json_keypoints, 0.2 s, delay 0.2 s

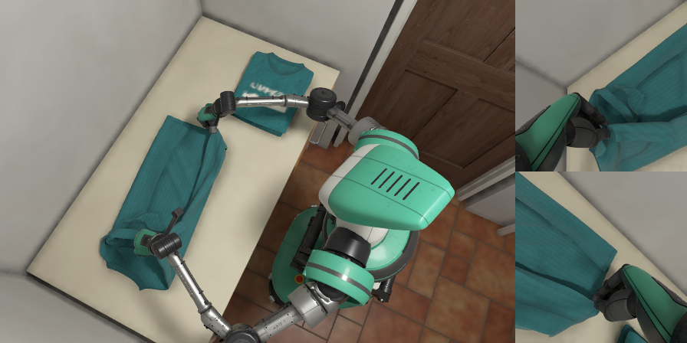R 664 -154 877, -15 0 -99, 98 10 -15, 0, tips 14 43 123, 22 50 125, 4 49 125, -12 47 122, -28 49 109. L 601 329 960, -6 0 -100, -99 -12 6, 0, tips 16 -39 126, 21 -53 126, 3 -49 126, -12 -47 121, -28 -49 109. Base. Camera 226 385 2187, 14 -33 -93, -90 -44 2
{"right": {"points": [681.9, -153.9, 995.3, 654.2, -155.4, 878.1, 673.9, -153.3, 875.1], "thumb": [14.5, 43.1, 123.2], "index": [22.0, 49.6, 125.5], "middle": [4.0, 49.3, 125.1], "ring": [-12.4, 46.8, 121.8], "little": [-27.5, 49.0, 109.1]}, "left": {"points": [608.1, 329.1, 1080.2, 591.0, 327.5, 961.0, 610.9, 330.0, 959.8], "thumb": [15.9, -39.3, 125.5], "index": [21.4, -53.3, 126.3], "middle": [3.2, -49.0, 125.6], "ring": [-12.5, -47.2, 121.2], "little": [-28.0, -48.9, 109.3]}, "base": [0.0, 0.0, 0.000]}

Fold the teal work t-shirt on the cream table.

{"right": {"points": [707.8, -149.9, 983.4, 679.5, -151.6, 866.4, 699.1, -149.3, 863.3], "thumb": [20.2, 76.8, 103.2], "index": [18.2, 28.2, 114.4], "middle": [4.9, 39.5, 119.5], "ring": [-12.4, 47.3, 121.7], "little": [-27.9, 49.6, 109.1]}, "left": {"points": [662.1, 332.1, 1044.1, 644.2, 330.8, 925.0, 664.0, 333.1, 923.7], "thumb": [20.3, -80.4, 102.7], "index": [19.0, -30.4, 115.8], "middle": [5.1, -38.1, 119.7], "ring": [-12.4, -47.1, 121.1], "little": [-27.9, -48.9, 109.4]}, "base": [0.1, 0.0, 0.000]}
